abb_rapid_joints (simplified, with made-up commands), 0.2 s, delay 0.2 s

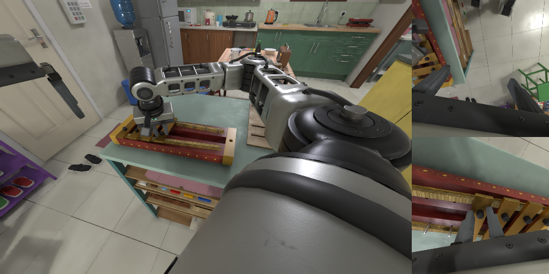R joints 83 54 -84 112 71 -92 92, 455 -251 85, 22 -15 -96, 57 82 0, 23. L joints 117 8 -93 77 -64 97 -110, 428 -21 275, 0 0 -100, 0 100 0, 110. Torso joints 381. Base. Head -51 44. Camera 92 -63 427, 45 -55 -70, -77 -63 0
T_ROB_R: MoveAbsJ [82.6,54.3,-84.5,112.0,70.6,-91.6,92.2], v10, fine, tool0;
T_ROB_R: g_MoveTo 23.2;
T_ROB_L: MoveAbsJ [117.2,7.6,-92.6,77.0,-63.9,96.9,-109.5], v10, fine, tool0;
T_ROB_L: g_MoveTo 110.0;
Set_torso [380.8];
Set_base [0.0,0.0,0.0];
Set_head [-50.7,44.4];

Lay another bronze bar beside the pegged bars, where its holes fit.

T_ROB_R: MoveAbsJ [84.7,55.7,-82.5,113.1,73.5,-94.3,91.3], v150, fine, tool0;
T_ROB_L: MoveAbsJ [117.2,7.6,-92.6,77.0,-64.0,96.9,-109.5], v10, fine, tool0;
